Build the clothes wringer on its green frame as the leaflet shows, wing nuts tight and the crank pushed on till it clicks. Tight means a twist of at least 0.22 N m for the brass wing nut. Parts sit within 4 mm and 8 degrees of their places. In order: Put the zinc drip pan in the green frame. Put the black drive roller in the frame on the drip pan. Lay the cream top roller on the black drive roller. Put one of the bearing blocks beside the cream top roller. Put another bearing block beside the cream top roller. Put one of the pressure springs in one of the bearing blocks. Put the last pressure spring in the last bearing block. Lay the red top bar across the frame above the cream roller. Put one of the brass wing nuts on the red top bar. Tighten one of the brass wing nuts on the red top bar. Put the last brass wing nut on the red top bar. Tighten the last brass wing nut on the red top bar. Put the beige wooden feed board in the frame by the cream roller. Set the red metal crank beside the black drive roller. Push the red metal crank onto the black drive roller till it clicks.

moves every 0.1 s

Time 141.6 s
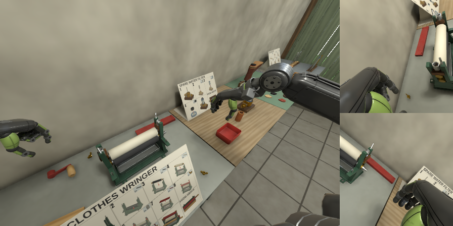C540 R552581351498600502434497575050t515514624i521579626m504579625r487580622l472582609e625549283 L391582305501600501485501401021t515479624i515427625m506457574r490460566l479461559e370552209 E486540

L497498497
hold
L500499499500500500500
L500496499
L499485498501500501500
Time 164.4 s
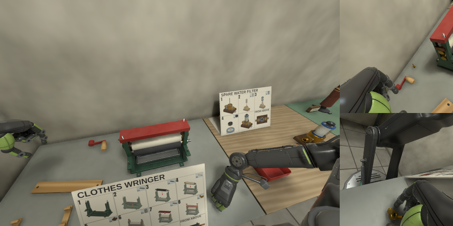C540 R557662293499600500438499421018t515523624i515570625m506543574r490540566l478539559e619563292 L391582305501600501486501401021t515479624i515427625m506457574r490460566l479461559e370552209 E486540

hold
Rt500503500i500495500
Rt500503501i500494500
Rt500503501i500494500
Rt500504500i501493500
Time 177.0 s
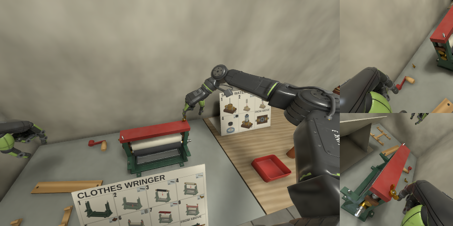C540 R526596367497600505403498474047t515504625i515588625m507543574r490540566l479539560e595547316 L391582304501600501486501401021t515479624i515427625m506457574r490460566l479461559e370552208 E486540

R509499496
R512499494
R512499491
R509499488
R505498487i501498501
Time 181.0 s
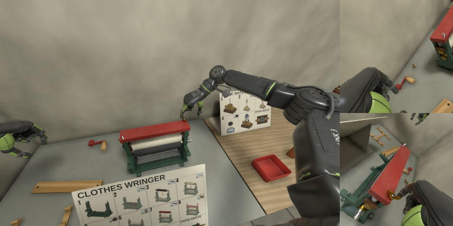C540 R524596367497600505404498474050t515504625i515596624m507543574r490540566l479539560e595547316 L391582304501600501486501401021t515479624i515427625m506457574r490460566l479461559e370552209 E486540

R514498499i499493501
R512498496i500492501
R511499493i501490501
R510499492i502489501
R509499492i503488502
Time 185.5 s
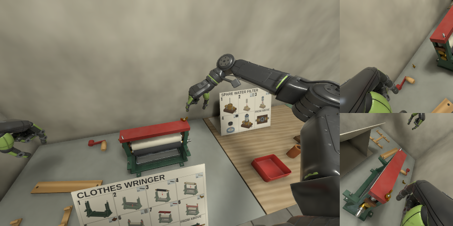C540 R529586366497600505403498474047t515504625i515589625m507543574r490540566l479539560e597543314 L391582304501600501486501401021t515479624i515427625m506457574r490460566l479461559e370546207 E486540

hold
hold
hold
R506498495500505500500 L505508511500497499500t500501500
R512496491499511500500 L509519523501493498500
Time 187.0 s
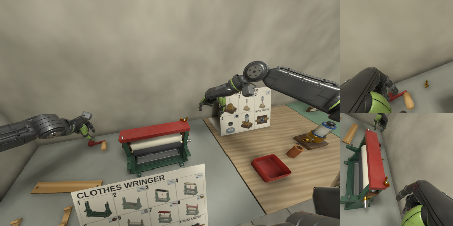C540 R544583357498600503409497541047t515504625i515589625m507543574r490540566l479539560e618544293 L403615347515598513545505411022t515479624i515427625m506457574r490460566l479461559e377544251 E486540

R513496491499518500500 L512529536503481495500e524520542
R513496490500518500500 L512530536503482495500e527523541
R514496490500518500500 L512531536503482495500
R514495490499517500500 L512533536503482495500
R513497490499514500500 L511537534503484495500
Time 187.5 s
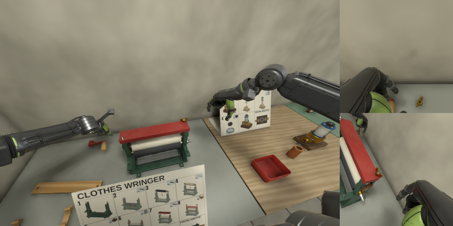C540 R551583353498600502427497568047t515504625i515589625m507543574r490540566l479539560e624547284 L409633367519596523572503430022t515479624i515427625m506457574r490460566l479461559e392558273 E486540

R510497491499510500500 L510537531503485496500e541534530
R506498494500506500500 L507534522502488497500e537530523
R502498497500502500500 L504527512502492498500e527524514
L500514505502495499500
hold
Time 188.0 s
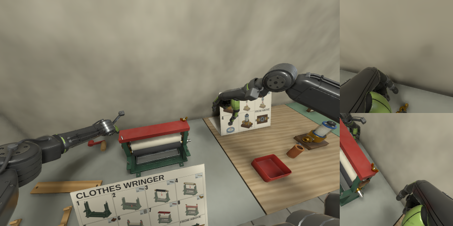C540 R554581350497600502434497575047t515504625i515589625m507543574r490540566l479539560e625549281 L412648378519594530583501444022t515479624i515427625m506457574r490460566l479461559e406569282 E486540

hold
hold
hold
hold
R498499498
R497498498
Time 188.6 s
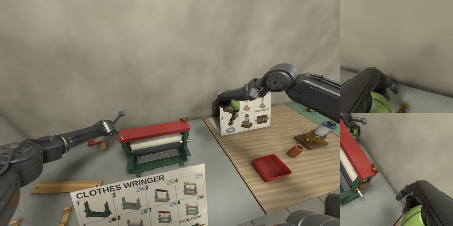C540 R554581350498600502434497575047t515504625i515589625m507543574r490540566l479539560e625549281 L412648379519594530583501445022t515479624i515427625m506457574r490460566l479461559e406570283 E486540

hold
hold
hold
L499508497500499499500
L498517497499498499500
L499521497
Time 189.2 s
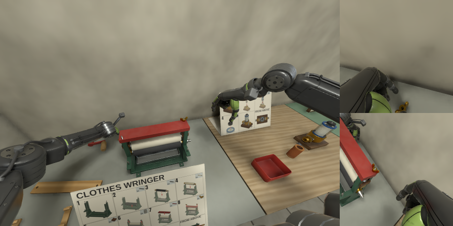C540 R554581350498600502434497575047t515504625i515589625m507543574r490540566l479539560e625548281 L412652378519594530584500446022t515479624i515427625m506457574r490460566l479461559e408572283 E486540

L499520498
L499518498
L499516498
L500512498
L500508499
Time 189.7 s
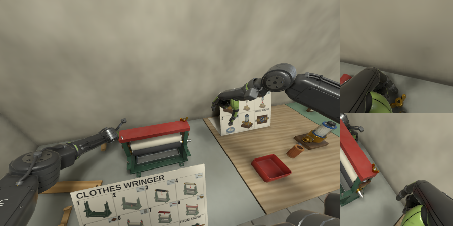C540 R554581350498600502434497575047t515504625i515589625m507543574r490540566l479539560e625548281 L412662378519594529584500446022t515479624i515427625m506457574r490460566l479461559e413579283 E486540

hold
Li500498500
L500503498
hold
L500502498t500495500i500503500
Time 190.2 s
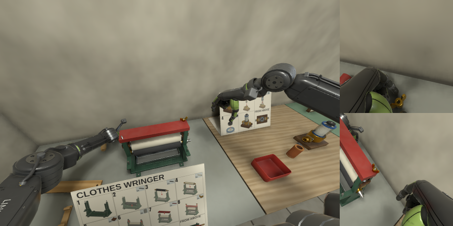C540 R554581351498600502434497575047t515504625i515589625m507543574r490540566l479539560e625548282 L411662379519594530584500446022t515479624i515428625m506457574r490460566l479461559e413580284 E486540

L500501498
L501500498
L501500498t499496500i500504500
Lt499496500
Li500504500
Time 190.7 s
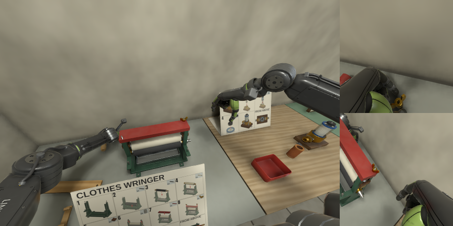C540 R554581351498600502434497575047t515504625i515589625m507543574r490540566l479539560e625548281 L412662378519594530584500446016t515475624i515431625m506457574r490460566l479461559e413580284 E486540

Lt500496500i500504500
L499500498t500495500i500504500
Li500504500
Lt500495500i500505500
Lt499495500i500505500
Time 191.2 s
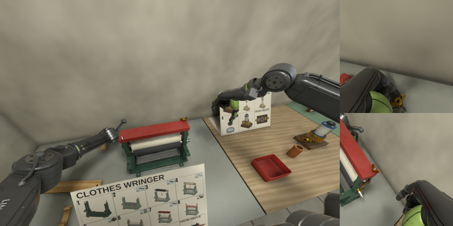C540 R554581351498600502434497575047t515504625i515589625m507543574r490540566l479539560e625548282 L412662378519594530584500446010t515471625i515435625m506457574r490460566l479461559e413580284 E486540

Lt499494500i500505500
Lt499493499i500505500
Lt500492499i501505500
Lt500495498i501503499
Lt500491497i501507497m500500499r500500499l500500499
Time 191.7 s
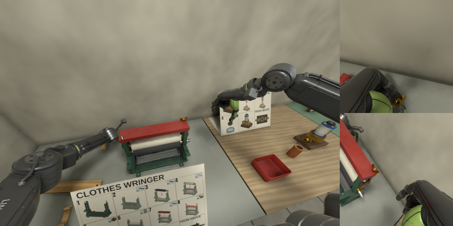C540 R554581351498600502434497575047t515504625i515589625m507543574r490540566l479539560e625548282 L412662378519594530584500446005t516468625i516440626m506457574r490460566l479461559e413580284 E486540

Lt500487496i501511496m500500497r500500497l500500497
Lt500486496
Lm500500497r500500497
L498498498i502510496m500500497r500500497l501499498
L499489498m500500497l501499498
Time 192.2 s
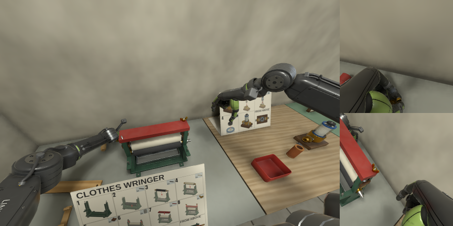C540 R554581351498600502434497575047t515504625i515589625m507543574r490540566l479539560e625548281 L412662378519594529584500446000t516461623i517446624m506457570r490460562l479460556e413580283 E486540

L500476498t500496499i500503499m500500497r500500497l501499498e490483500
L502463495501505500500t500499500i500500501m500500497l500500498e479473497
L505455490500509500500i500501500r500499498l500499498e472468492
L507450486500513500500i500502499m500499499e469467488
L510449485500515500500t501497499i501504498m500499499e472466486
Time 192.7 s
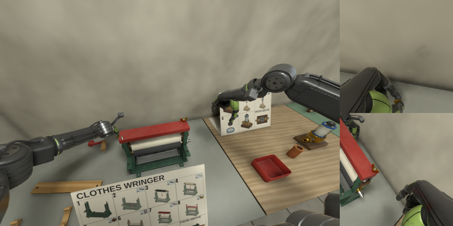C540 R554581350498600502434497575047t515504625i515589625m507543574r490540566l479539560e625548281 L414644375522594528578501437000t515462624i516445624m506456566r490459559l479459553e401566279 E486540

L511449483500517500500t501495499m500499499r500499499e475467485
L512451482500518500500t501494498i501505499m500500498r500499498l500500499e478469484
L512452482500518499500t501493498m500500498
L513453482499519499500t501493497i501507497m500500498r499499498
L513454481499519500500i501507497l500500499
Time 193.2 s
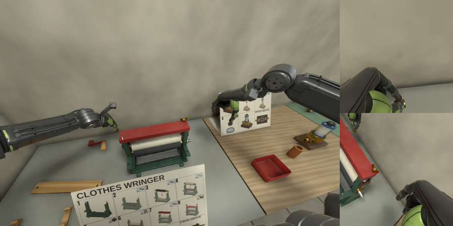C540 R554582350498600502434497575047t515504625i515589625m507543574r490540566l479539560e626549281 L421619366529594519554501416000t516460623i517446624m506455564r490458557l479459552e389549270 E486540

L514456481500519500500t501492497i501508497m500500499
L515458480500519500500t501492498i501507498e491479485
L515459479500519499500e492481485
L516460477500519499500i501508497
L518461476500519500500
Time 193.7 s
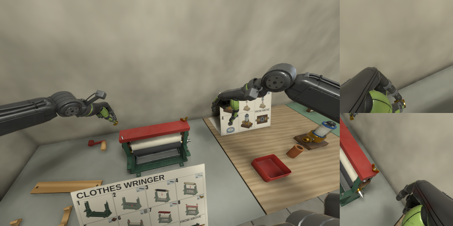C540 R554581351498600502434497575047t515504625i515589625m507543574r490540566l479539560e625548281 L429598357533594510526501403000t515460624i517446625m506455563r490457556l478459551e383538260 E486540

L520465472500518500500
L521469469500518499500
L520478468499517500500
L519489468499515500500e495498491
L518502469500513499500e494503491
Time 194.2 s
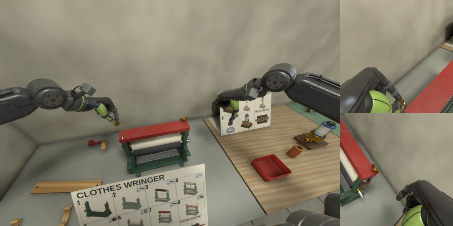C540 R554581351498600502434497575047t515504625i515589625m507543574r490540566l479539560e625548281 L442584340534594498491501400000t515461624i516446624m506455563r490457556l478459551e380535253 E486540

L514512473500511499500e494506492
L509519480500509499500t502492498i501507498e496511497
L504519488500507500500t502494498i501506498
L501512494t501497499i500502499
L500504497m500500502r500500501l501500501
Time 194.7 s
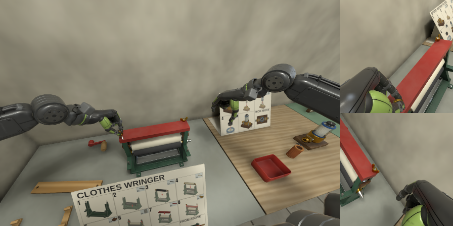C540 R554582351498600502434497575047t515504625i515589625m507543574r490540566l479539560e626548282 L447592332534594494477502403000t516460624i516445625m506455563r490457556l478459551e378539251 E486540

Li501505499r500500502l501500502
Lt500495498i501506498
L499500498t500493498i501509497
L499490498500501500500t501487495i502514494m500500499r500500499l500500499
L499478499501502501500t501483493i503517492
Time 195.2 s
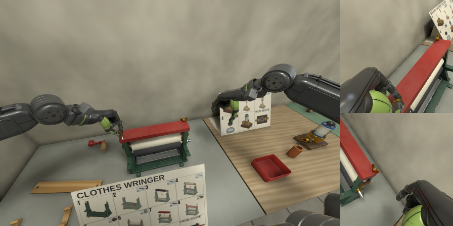C540 R554582351498600502434497575047t515504625i515589625m507543574r490540566l479539560e625548281 L447590331534594493476502403000t516460624i516446625m506455565r490457558l479459553e378539251 E486540

L500469503505506503500t502486495i503514494m500500498r500500498
L501467507509511505500t501492498i502508497r500499498l500499499
L501469509511513506500t500494498i501506498
L501471510511513507500t500494498
L501473510512514507500e505494506
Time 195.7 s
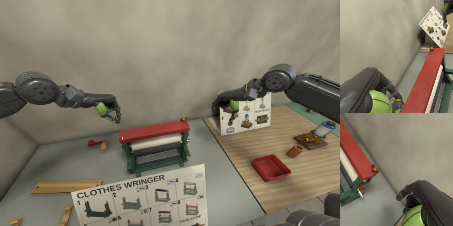C540 R554581351498600502434497575047t515504625i515589625m507543574r490540566l479539560e625548281 L447575336524597502458512410000t516460624i517446625m507455563r490457556l478458551e379536252 E486540

L500475509512514506500e505495506
L500477509512514506500
L500478508512514506500
L500479508512513506500
L500480508511513506500
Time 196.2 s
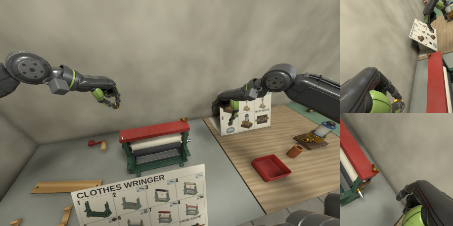C540 R554581351498600502434497575047t515504625i515589625m507543574r490540566l479539560e625548281 L447563342514597519434523428000t516461624i516446625m507455563r490457556l478458551e381534255 E486540

L500483507510513506500
L500487505510511505500
L500495499509510504500
L499503494509510504500
L499511490510511505500
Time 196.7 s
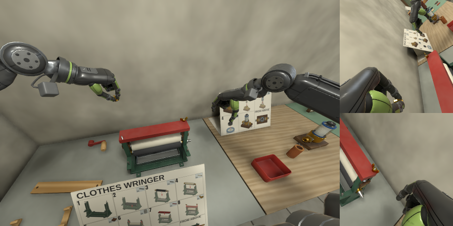C540 R554581351498600502434497575047t515504625i515589625m507543574r490540566l479539560e625548281 L447559344509594533419526448000t516461624i516446625m507455563r490457556l478458551e381536256 E486540

L499516488511512505500e491513490
L499518486511514506500
L498518486512514506500
L498519486512514506500
L498520486511514506500
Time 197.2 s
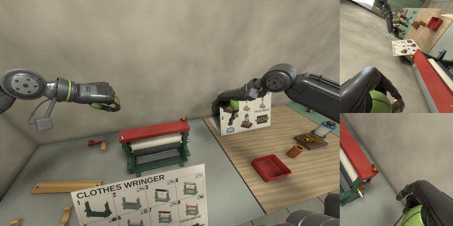C540 R554581351498600502434497575047t515504625i515589625m507543574r490540566l479539560e625548281 L447569339508586550406523475000t516461624i516446625m507455563r490457556l478458551e377544250 E486540

L499520486511514505500
L499521486512514505500
L498523485512514506500
L498524485512514506500e494514487
L498525486512514505500
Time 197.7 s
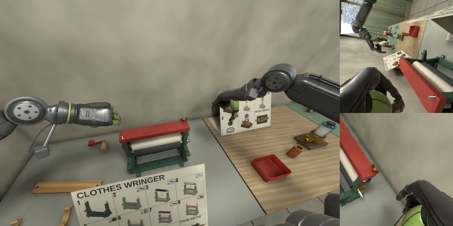C540 R554581351498600502434497575047t515504625i515589625m507543574r490540566l479539560e626548282 L447581332513575565401513505000t516460624i516446625m507455563r490457556l478458551e373553243 E486540

L498527486511514505500
L498525488509512505500
L499520492508509504500
L500511496
L500503498
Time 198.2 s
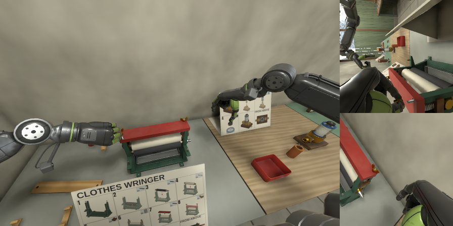C540 R554581351498600502434497575047t515504625i515589625m507543574r490540566l479539560e626548282 L446593328520566572403503524000t516460624i516446625m507455563r490457556l478458551e372560239 E486540

hold
hold
L499500499502500498500
L499501499503500496500
L499501498503500496500
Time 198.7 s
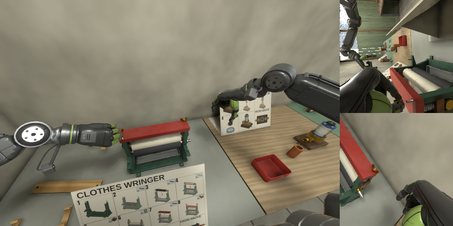C540 R554581351498600502434497575047t515504625i515589625m507543574r490540566l479539560e625548282 L446593328522564574403505524000t516460624i516446625m507455563r490457556l478458551e372562238 E486540

L499501498503500497500
L500503498502500498500
L501504499
L500505499
L500506499
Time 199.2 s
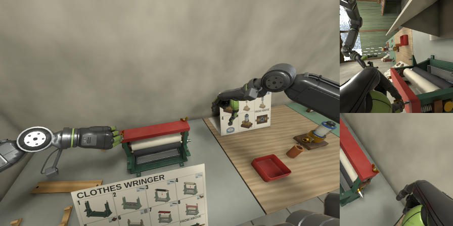C540 R554581351498600502434497575047t515504625i515589625m507543574r490540566l479539560e625548282 L446596328523561576403507524000t516460624i516446625m507455563r490457556l478458551e372564236 E486540

L500506499
L500505499
hold
L500500499
R500499499 Li501507497
hold
Lt500495498i501506498
Lt500498500i500502500
L500500499t500501500i500499500
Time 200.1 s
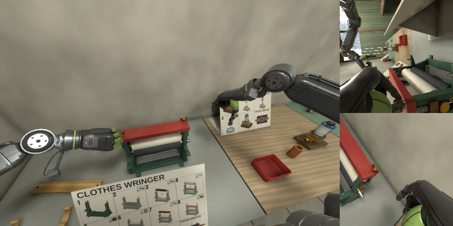C540 R554581351498600502434497575047t515504625i515589625m507543574r490540566l479539560e625548282 L446598328523561576403507524000t516461624i516446625m507455563r490457556l478458551e372565236 E486540

Lt500503500i499497500
L500498499t500505500i499495500
L500488499t500519500i499482500m500501505r500502504l501502503
L500477499499500500500t500528500i499472500m500501504r500501503l500501503
L500470499494499501500t500528500i500473500m500501508r500502507l500501504e501482509
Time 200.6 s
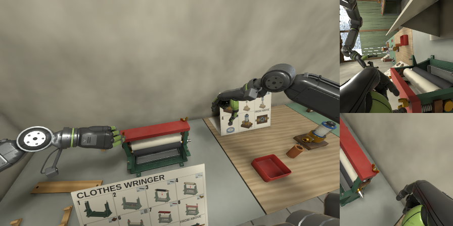C540 R554581351498600502434497575047t515504625i515589625m507543574r490540566l479539560e626548282 L446594328523562575403508524021t515478624i515428625m507456566r490458559l478459553e372564236 E486540

L501468500489497503500t500517500i500483500m500500506r500501504l500501502
L500468502485496504500m500500506r500500504l501502504
L499470503483496504500r500500502
L498472503483496504500r500500502l501501503
L497475503483496504500r500500502
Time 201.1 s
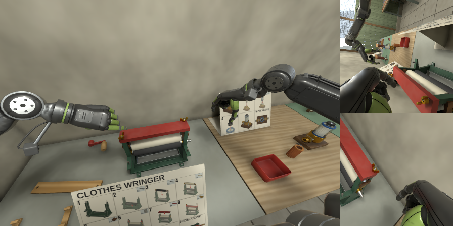C540 R554582351498600502434497575047t515504625i515589625m507543574r490540566l479539560e625548282 L446579329516581557402508516047t515495624i515411625m507457574r490459564l479461558e374552246 E486540

L495478503484496504500r500500502l500500502
L493482504485496504500r500501501
L492492504487496503500e510487516
L492502503487497503500e508491512
L493512503486497503500
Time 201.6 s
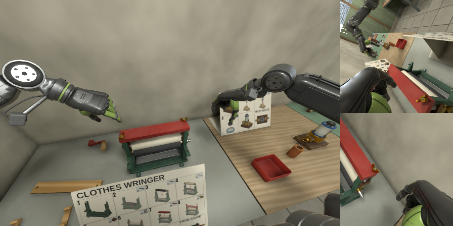C540 R554581351498600502434497575047t515504625i515589625m507543574r490540566l479539560e625548281 L442574330508594533400506507047t515495624i515411625m507457574r490460566l479461560e379544255 E486540

L495518503484496504500
L497523502483496504500
L499524501484496504500
L500522501487497503500
L501517500490497502500
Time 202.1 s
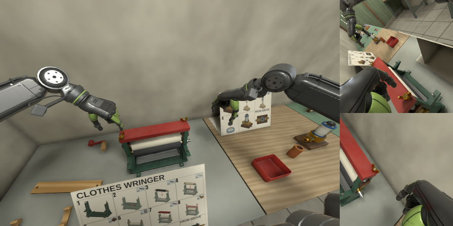C540 R554581351498600502434497575047t515504625i515589625m507543574r490540566l479539560e625548281 L441586330502600505400502499047t515495624i515411625m507457574r490460566l479461560e385546264 E486540

L500509499
L499502499499500501500
hold
L500499498
hold
